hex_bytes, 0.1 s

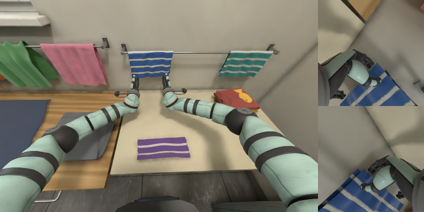R 44 362 570, -15 -59 80, -11 81 58, 39, tips 13 13 104, 17 65 105, 3 66 106. L -141 371 563, 4 -59 81, -2 -81 -59, 40, tips 13 -13 104, 18 -65 105, 4 -65 105. Base. Head -3 34. Camera 1271, 1 75 67, 100 -1 0

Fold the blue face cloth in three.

7FC7DD81E80080080082180080080080080080080080080080082981680080080081E800800800800800800800800800800800800800800
